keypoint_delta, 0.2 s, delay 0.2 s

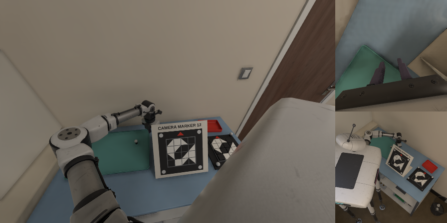R -106 584 534, 3 100 5, 87 0 -50, 35. Base. Head -40 37. Camera 664, 0 60 80, 100 0 0

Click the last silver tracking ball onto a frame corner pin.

R402512474492500486497500496
